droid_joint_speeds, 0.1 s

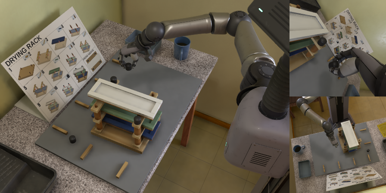R joints 95 75 81 103 -108 -52 31, 540 -291 199, 1 0 -100, 100 7 1, 16, tips 12 24 104, 21 53 105, 5 53 105, -9 36 47. Torso joints 776. Base. Camera 208 558 1055, 19 -63 -75, -95 -31 1

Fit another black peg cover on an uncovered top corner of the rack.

[0.09, -0.33, 0.11, 0.06, -0.06, -0.26, 0.33, 0.98, 0.000, 0.000, 0.000, 0.000, 0.000, 0.000, 0.000, 0.000, 0.000, 0.000, 0.000, 0.000, 0.004, 0.000, 0.000, 0.00]
